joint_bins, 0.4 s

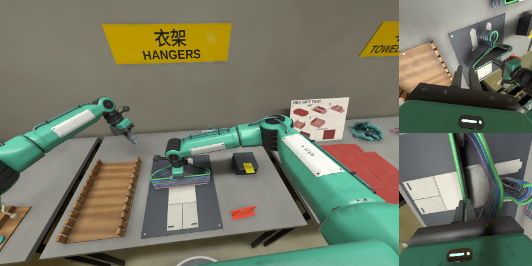R joints 78 10 -105 89 77 -73 -7, 525 48 96, 0 -1 -100, 100 0 0, 6. L joints 74 42 -77 72 104 -87 1, 669 263 222, -19 -40 -90, -41 -80 44, 17. Torso joints 755. Base. Camera 139 -6 744, 73 -8 -68, -11 -99 0

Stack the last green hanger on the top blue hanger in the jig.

128 128 128 128 126 128 129 48 127 124 121 137 110 141 160 38 128 128 128 128
